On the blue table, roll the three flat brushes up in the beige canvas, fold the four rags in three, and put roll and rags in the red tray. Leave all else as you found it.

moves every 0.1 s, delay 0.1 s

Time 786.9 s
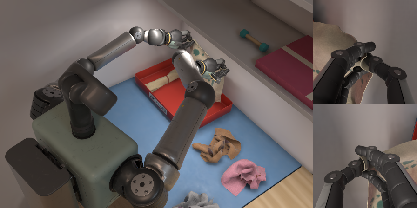C547 R581762557575543550464590476000t500497644i523494644m500511650r477494643e538704452 L547762607575543550536410524000t500505644i523508643m500491649r477507643e426751538

R512514506501500499500e499523505 L511513506
R508509504 L508509503
R504503500 L503505500
L500500499
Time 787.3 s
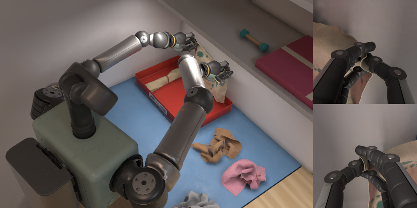C547 R585767561575542551465591477000t500497644i523494644m500511650r477494643e538710453 L552767610575543551535410524000t500505644i523508643m500491649r477507643e431751537

R499499497
hold
hold
hold
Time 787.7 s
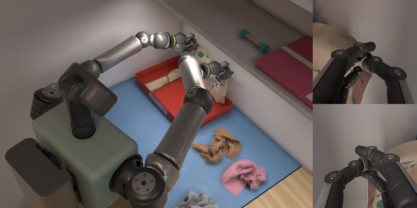C547 R585767561575542551465591477000t500497644i523494644m500511650r477494643e538710453 L551767611575543551535410524000t500505644i523508643m500491649r477507643e431751537

R500499498
hold
hold
hold
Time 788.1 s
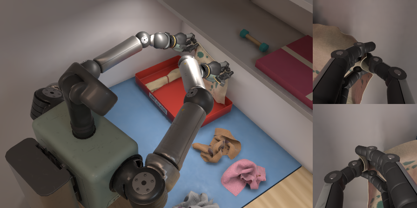C547 R585767561575542551465591477000t500497644i523494644m500511650r477494643e538710453 L552767611575543551535410524000t500505644i523508643m500491649r477507643e431751537

hold
hold
hold
hold
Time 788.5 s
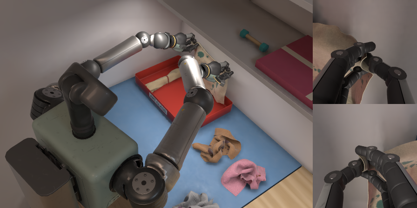C547 R585767561575542551465591477000t500497644i523494644m500511650r477494643e538710453 L552767611575543551535410524000t500505644i523508643m500491649r477507643e431751537

hold
hold
hold
hold
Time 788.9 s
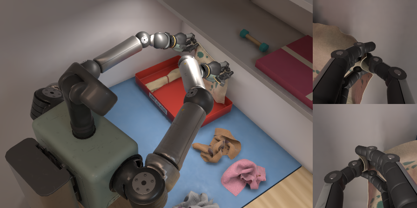C547 R585767561575542551465591477000t500497644i523494644m500511650r477494643e538710453 L551767611575543551535410524000t500505644i523508643m500491649r477507643e431751537

hold
hold
hold
hold
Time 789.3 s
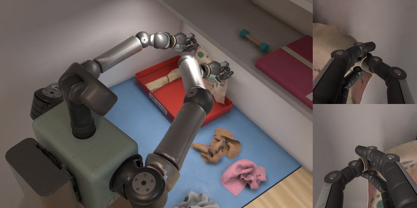C547 R585767561575542551465591477000t500497644i523494644m500511650r477494643e538710453 L551767611575543551535410524000t500505644i523508643m500491649r477507643e431751537

hold
L499499498
R498500497 L498500497
R496502495499500501500 L496502495
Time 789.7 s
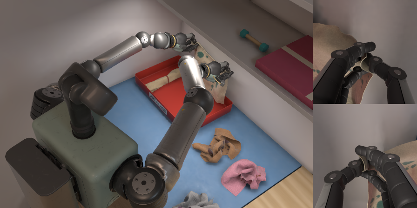C547 R585767561575542551465591477000t500497644i523494644m500511650r477494643e538710453 L551768611575543551535410524000t500505644i523508643m500491649r477507643e430751537

R493504493 L493504494
R491506491499500501500 L491505493499500501500
R491507491499500502500 L490506492
R491507492 L491507492499500501500
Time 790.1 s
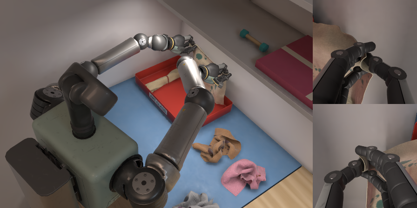C547 R582770558575544550464590475000t500497644i523494644m500511650r477494643e540710452 L548770608575544550536410525000t500505644i523508643m500491649r477507643e426754537

R492508492499500502500 L492508492499500502500
R492508492 L492508492
R492508492499500502500 L492509492499500502500
R491508493499500502500 L492508493499500502500
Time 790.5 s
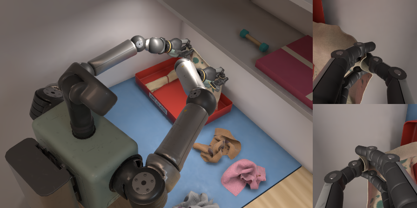C547 R579774556573546550462589474000t500497644i523494644m500511650r477494643e541711451 L545774606574546550538411526000t500505644i523508643m500491649r477507643e422756537

R492508493499500502500 L492508493499500502500
R492508493 L492509493
R493509493499500501500 L493508493499500501500
R493509493498500502500 L493508494499500502500
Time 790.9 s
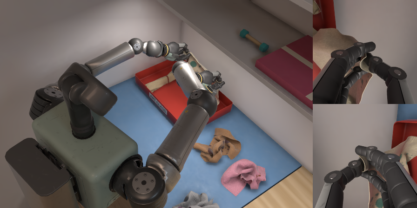C547 R575778553572549549460587473000t500497644i523494644m500511650r477494643e541712451 L541779603572548549540412527000t500505644i523508643m500491649r477507643e419757537

R493509492 L493509494499500502500
R493509493499500502500 L493509493499500502500
R492510493499500502500 L493509493499500502500
R492510493499500502500 L493509493499500502500
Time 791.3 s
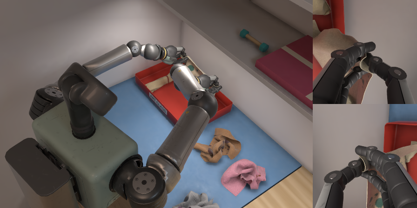C547 R572783551571552548457585471000t500497644i523494644m500511650r477494643e542713451 L538783601571551548542414529000t500505644i523508643m500491649r477507643e416759536

R493510494 L492510494
R494510494499500502500 L493510494499500501500
R493511494499500502500 L494510494499500502500
R494510494499500502500 L494510494499500502500
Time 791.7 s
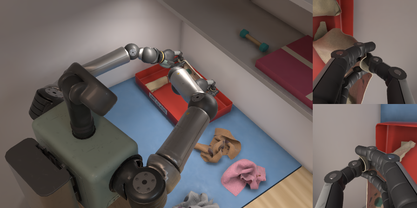C547 R569788549569554547455584469000t500497644i523494644m500511650r477494643e542715451 L535788599570554548544416530000t500505644i523508643m500491649r477507643e414760536

R495508495 L495508495
R496505496 L496505496499500501500
hold
hold
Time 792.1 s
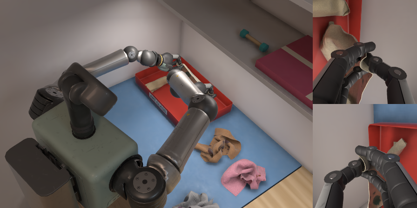C547 R567791547569556547454583469000t500497644i523494644m500511650r477494643e542717451 L533792597569556547546417532000t500505644i523508643m500491649r477507643e412761535

R500499498
hold
hold
R500499498
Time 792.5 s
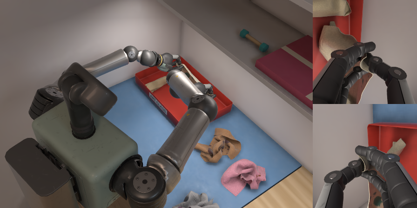C547 R567791547569556547454583469000t500497644i523494644m500511650r477494643e542717451 L533792597569556547546417532000t500505644i523508643m500491649r477507643e412761535

hold
hold
hold
hold
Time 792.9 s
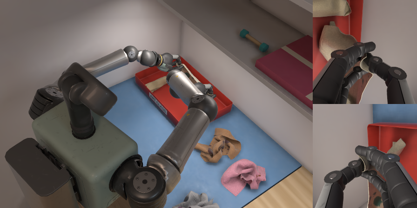C547 R567792547569556547454583469000t500497644i523494644m500511650r477494643e542717451 L533792597569556547546417532000t500505644i523508643m500491649r477507643e412761535

hold
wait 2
Re505512497
Re511522494
Re513527492
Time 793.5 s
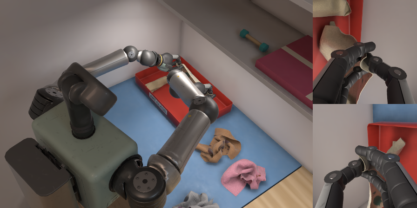C547 R567792547569556547454583469000t500497644i523494644m500511650r477494643e545721450 L533792597569556547546417532000t500505644i523508643m500491649r477507643e412761535

Re510530490
R501499498e510530490
Re508529490
R500498498e506530489
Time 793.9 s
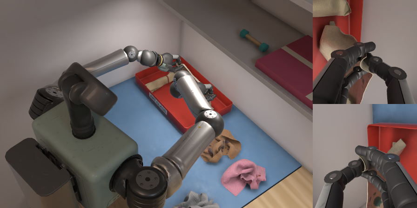C547 R567792547568556546454583468000t500497644i523494644m500511650r477494643e550734445 L533792597569556547546417532000t500505644i523508643m500491649r477507643e412761535

Re505528489
Re503526490
R500499498e503526489
Re501525489
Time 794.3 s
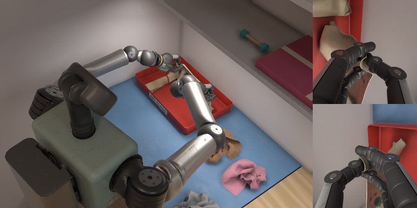C547 R567792547568556546453583468000t500497644i523494644m500511650r477494643e552746440 L533792597569556547546417532000t500505644i523508643m500491649r477507643e412761535

Re500522490
R500499498e499518492
Re499510495
hold
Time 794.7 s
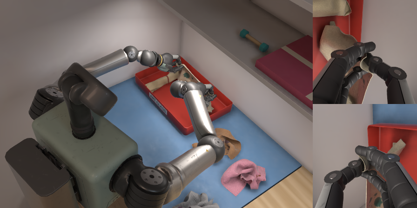C547 R567792547568556546453583468000t500497644i523494644m500511650r477494643e552754436 L533792597569556547546417532000t500505644i523508643m500491649r477507643e412761535

hold
hold
hold
R499499497500500501500 L498498497500500501500
R497499496499500502500 L496498496499500502500
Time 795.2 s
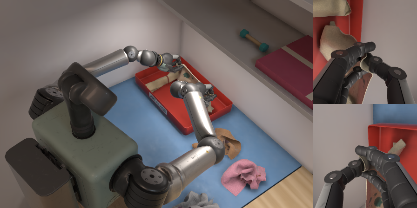C547 R567792547568556547454583468000t500497644i523494644m500511650r477494643e552755436 L533792597569556547546417532000t500505644i523508643m500491649r477507643e412761535

R494499494498500503500 L494498495499500503500
R492499493498500503500 L492499493498500503500
R491500492498501504500 L492500492498501504500
R491499493497501504500 L492500493498501504500e503500500
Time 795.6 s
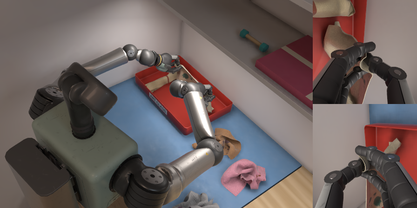C547 R565792545566560545450580466000t500497644i523494643m500511650r477494643e550758436 L530792595566560545549420534000t500505644i523508643m500491649r477507643e411760536

R491500493497500504500 L492499493497500504500
R492500493498500503500 L492499492497500504500
R492500492498500503500 L492499492498500504500
R492499493497500504500 L492499493498500504500
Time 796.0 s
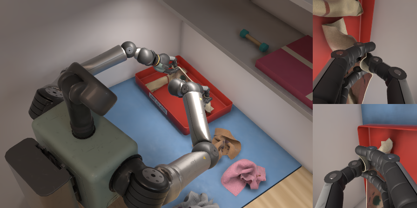C547 R561792543563565542446576463000t500497643i523494643m500511650r477494643e546763436 L527792593563565542554424536000t500505644i523508643m500491649r477507643e411759536

R493499494498501503500 L494499494498500504500
R496500495499501502500 L496499495
R498499497 L498499497499500501500
L499499498
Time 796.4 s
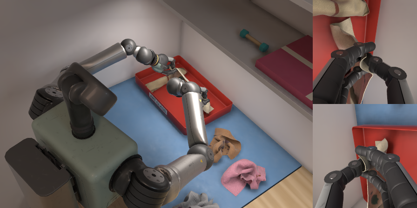C547 R559793541560569540442572462000t500497643i523494643m500511650r477494643e543766436 L525793591560569541557428538000t500505644i523508643m500491649r477507643e411758537

hold
hold
R500499498
hold
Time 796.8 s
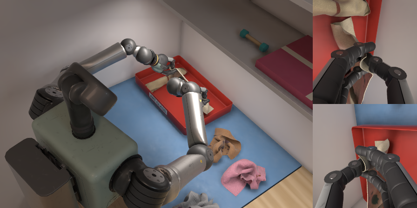C547 R558792541560569540442572462000t500497643i523494643m500511650r477494643e543766436 L525793591560569540557428539000t500505644i523508643m500491649r477507643e411758537

hold
hold
R500502498 L500501499
R500505499500499500500 L500504499
R500507499 L500508499
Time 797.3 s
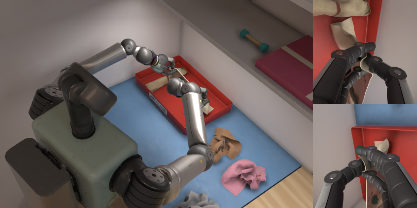C547 R559794541560569540443572461000t500497643i523494643m500511650r477494643e544766436 L525794591560569540558428539000t500505644i523508643m500491649r477507643e411759536

R501509500 L501509500
R502509501500500501500 L502508502
R504508503 L504507503
R505507504 L506507504
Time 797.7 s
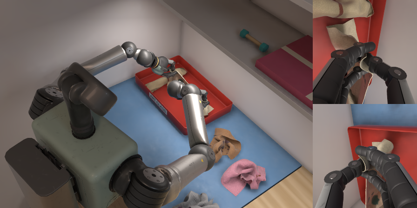C547 R559798542559570540442572461000t500497643i523494643m500511650r477494643e545764436 L526798592560569540557428539000t500505644i523508643m500491649r477507643e412760536

R507506505 L508506506
R509505506 L508505507500500500500
R510505507 L508505506
R508506507 L509505506
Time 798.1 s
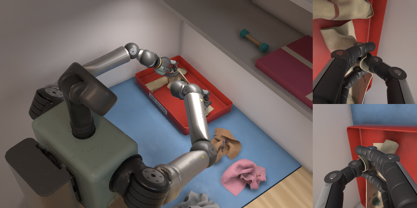C547 R563801545559570540442572461000t500497643i523494643m500511650r477494643e546761437 L529801596560569540558428539000t500505644i523508643m500491649r477507643e416760536

R508505506 L508505506
R507505505 L508505506
R507505505 L507505506
R507505505 L507505505
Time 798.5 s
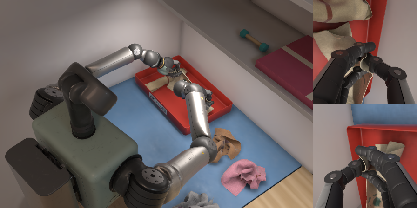C547 R567804549559570540442572461000t500497643i523494643m500511650r477494643e546758439 L533804599560569540558428539000t500505644i523508643m500491649r477507643e421759535

R508505505 L508505505
R508505505 L508505505
R508505505 L508505505
R508505505 L507504505
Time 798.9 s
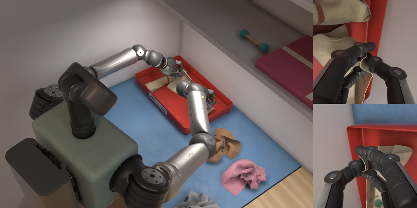C547 R570807552559570540442572461000t500497643i523494643m500511650r477494643e545755442 L536807602560569540558428539000t500505644i523508643m500491649r477507643e426759535

R507505505 L507503505
R506503504 L506503504
R505501502 L505502502
R502500500 L503500500
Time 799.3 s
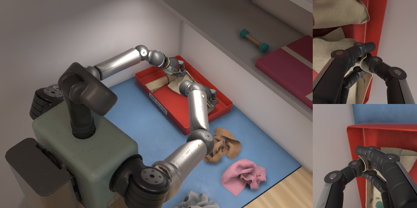C547 R573809555559570540442572461000t500497643i523494643m500511650r477494643e543753444 L539809605560569540558428539000t500505644i523508643m500491649r477507643e431757534

hold
hold
hold
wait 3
R499501497 L499501498
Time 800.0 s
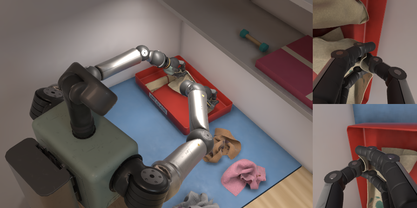C547 R573809555559570540442572461000t500497643i523494643m500511650r477494643e543753444 L539809605560569540558428539000t500505644i523508643m500491649r477507643e431757534

R498504497 L498503497
R498506497 L496506497500500501500
R496507496 L495506496
R494506494 L494506495499500501500
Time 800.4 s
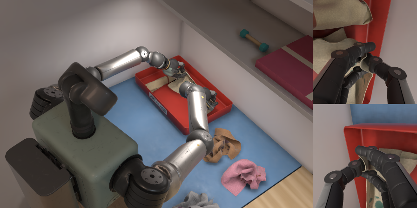C547 R572812554559570540442572461000t500497643i523494643m500511650r477494643e543755444 L538812604559570540558428539000t500505644i523508643m500491649r477507643e430758534

R494505493499500501500 L493505494
R493505493 L493504493499500501500
R491505493499500502500 L492504493
R492504493 L492504493499500502500
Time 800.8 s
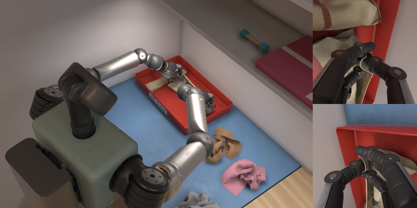C547 R569815552558571539441570460000t500497643i523494643m500511650r477493643e543757442 L535814602558571539559430540000t500505644i523508643m500491649r477507643e427760534

R493504493499500502500 L491505494
R493505494498500502500 L493504494499500502500
R493506494498500503500 L493505494498500503500
R493506494498500503500 L494505494498500503500
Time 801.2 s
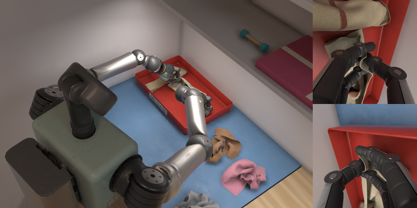C547 R566817550556574538439567458000t500497643i523494643m500511650r477493643e542759441 L532817600556574537562433541000t500505644i523508643m500491649r477507643e425761534

R494506494498500503500 L494505494498500503500
R493505494498500503500 L493506494498500504500
R493505494498500503500 L493505495498500503500
R495505495499500503500 L495504495498500502500
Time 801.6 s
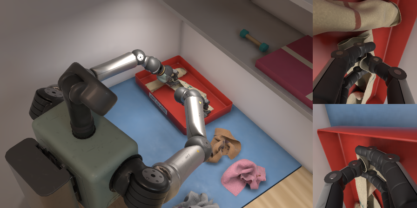C547 R563820548552578535436563456000t500497643i523494643m500511650r477493643e541760441 L529820598552578535565437544000t500505644i523508643m500491649r477507643e425761534

R497504496499500502500 L497503496499500502500
L499501497
hold
hold
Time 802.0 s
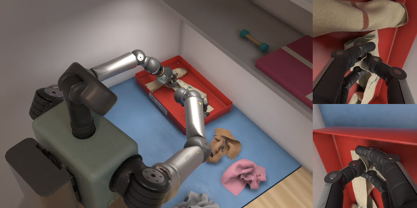C547 R562822547551579534435562455000t500497643i523494643m500511650r477493643e541761441 L528821597551579534566439544000t500505644i523508643m500491649r477507643e425761534

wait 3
R498499498500500501500 L498499498
R497499497 L497499497
R495499495500500501500 L495499496499500501500
R495499494 L494499495
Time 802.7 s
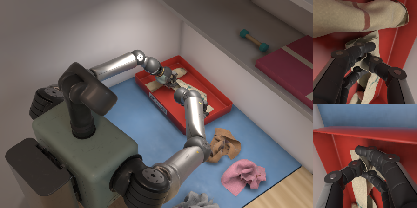C547 R561822547550579534434561455000t500497643i523494643m500511650r477493643e541762441 L527822597551579534566439544000t500505644i523508643m500491649r477507643e424761534

R494500494499500501500 L494499494499500501500
R494500494499500502500 L494500494
R495500495 L496500495500500501500
R497500496 L497500496500500501500
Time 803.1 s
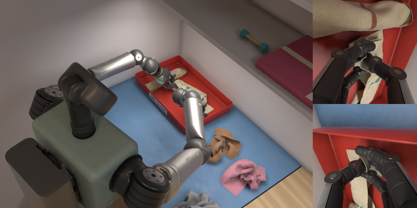C547 R559822545549581533433559455000t500497643i523494643m500511650r477493643e541763440 L525822595549580533567441545000t500505644i523508643m500491649r477507643e422761534

hold
hold
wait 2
Rt500506496i500504501m500487494r500506501 Lt500494496i500494501m500511495r500495501
Rt500494500i500516503m500498496r500516503 Lt500505500i500483503m500500497r500484503
